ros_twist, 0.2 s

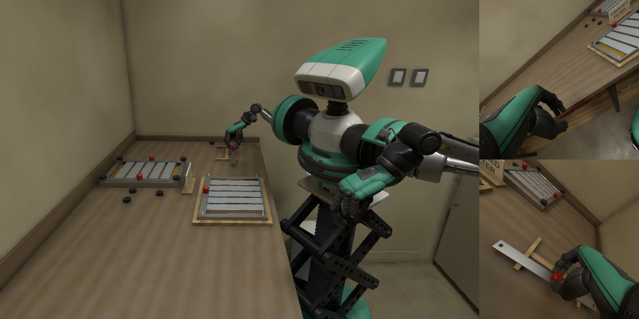R 116 -571 48, 1 -1 -100, 87 -49 2, 14, tips 15 31 124, 23 58 125, 6 60 126, -10 43 56, -22 42 51. L 327 310 194, -1 0 -100, -88 48 1, 16, tips 15 -31 125, 23 -61 126, 7 -62 126, -10 -40 66, -21 -39 59. Base. Camera 855 682 573, -49 -79 -38, -85 52 3

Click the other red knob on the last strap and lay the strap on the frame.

right_twist: {linear: {x: 0.008, y: -0.020, z: 0.005}, angular: {x: 0.00, y: 0.00, z: 0.00}}
right_gripper: {position: 0.000}
right_thumb: {thumb_x: 0.000, thumb_y: 0.000, thumb_z: 0.000}
right_index: {index_x: 0.000, index_y: 0.000, index_z: 0.000}
right_middle: {middle_x: 0.000, middle_y: 0.000, middle_z: 0.000}
right_ring: {ring_x: 0.000, ring_y: 0.000, ring_z: 0.000}
right_little: {little_x: 0.000, little_y: 0.000, little_z: 0.000}
left_twist: {linear: {x: 0.000, y: 0.000, z: 0.000}, angular: {x: 0.00, y: 0.00, z: 0.00}}
left_gripper: {position: 0.016}
left_thumb: {thumb_x: 0.000, thumb_y: 0.000, thumb_z: 0.000}
left_index: {index_x: 0.000, index_y: 0.000, index_z: 0.000}
left_middle: {middle_x: 0.000, middle_y: 0.000, middle_z: 0.000}
left_ring: {ring_x: 0.000, ring_y: 0.000, ring_z: 0.000}
left_little: {little_x: 0.000, little_y: 0.000, little_z: 0.000}
cmd_vel: {linear: {x: 0.000, y: 0.000}, angular: {z: 0.00}}
